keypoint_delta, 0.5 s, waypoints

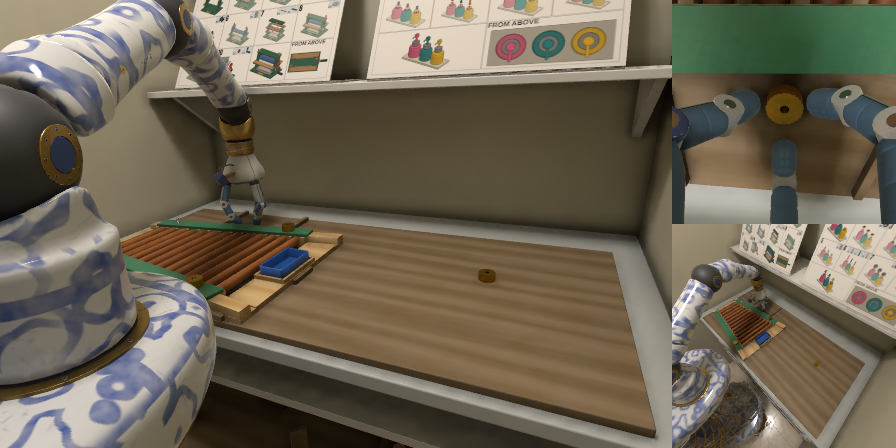R -215 302 958, 1 100 2, -66 -1 75, 35, tips 0 -26 146, 22 12 147, -22 13 146. Base. Camera 1147, -2 32 95, 100 5 0

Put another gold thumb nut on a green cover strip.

R501518503500499491494500497t500499500i500500500m499501500 B500500500
